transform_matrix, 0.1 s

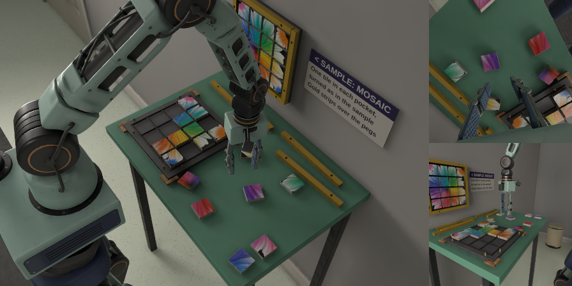R 464 -59 68, 0 0 -100, -93 37 0, 54. Base. Camera -58 -628 1035, 39 53 -75, 80 -60 0
matrix: -0.369 -0.929 0.001 0.464 -0.929 0.369 -0.001 -0.059 0.000 -0.001 -1.000 0.068; gripper: 0.054
base: 0.000 0.000 0.000

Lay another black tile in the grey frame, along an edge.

matrix: -0.412 -0.911 0.001 0.459 -0.911 0.412 0.000 -0.100 0.000 -0.001 -1.000 0.062
